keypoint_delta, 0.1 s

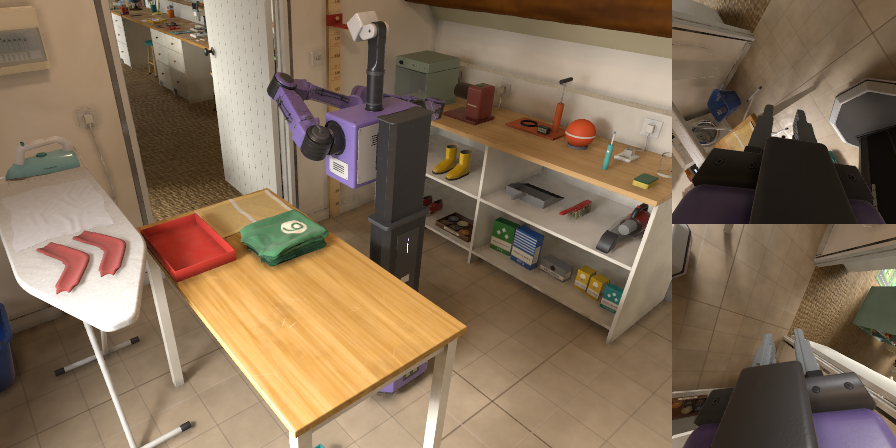R 4 807 2223, -51 85 13, -82 -53 21, 30. L -34 806 2074, -51 85 14, 82 53 -22, 31. Base. Camera 1763, 0 50 86, 100 0 0

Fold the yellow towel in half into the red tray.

R498501501500500500500500500 L498501501500500500500500500 B504500525
